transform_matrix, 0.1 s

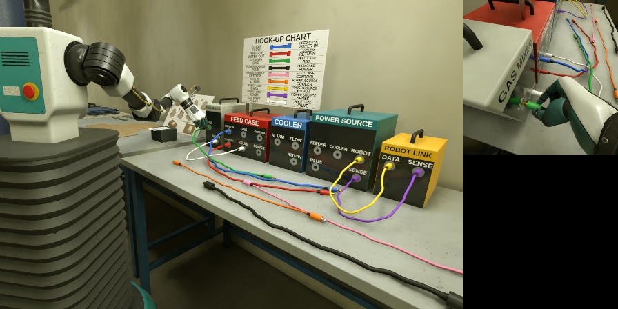R 657 -331 121, 51 -18 -84, -62 -75 -21, 2, tips 17 35 124, 16 59 126, 7 45 63, -10 43 55, -22 42 51. Base. Camera -732 -669 377, 95 13 -28, 14 -99 3
matrix: 0.598 -0.622 0.505 0.657 -0.631 -0.754 -0.182 -0.331 0.495 -0.210 -0.843 0.121; gripper: 0.002; thumb: 0.017 0.035 0.124; index: 0.016 0.059 0.126; middle: 0.007 0.045 0.063; ring: -0.010 0.043 0.055; little: -0.022 0.042 0.051
base: 0.000 0.000 0.000

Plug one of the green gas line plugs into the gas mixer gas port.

matrix: 0.598 -0.622 0.506 0.661 -0.630 -0.755 -0.183 -0.333 0.496 -0.209 -0.843 0.123; gripper: 0.000; thumb: 0.023 0.069 0.107; index: 0.024 0.024 0.106
